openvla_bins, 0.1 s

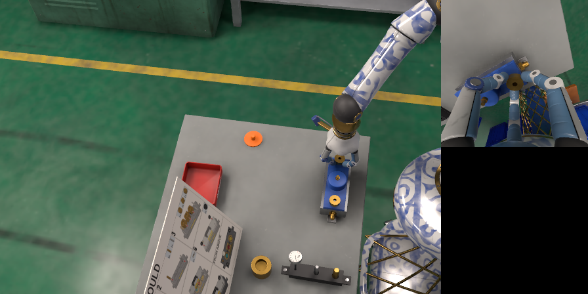R 337 35 1690, 9 52 85, 95 -31 9, 24, tips 0 -20 147, 19 10 146, -16 9 146. Base. Camera 1558, -9 -52 -85

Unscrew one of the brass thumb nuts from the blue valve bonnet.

128 128 128 128 128 128 16 128 125 129 131 130 130 125 130 130 128 128 128
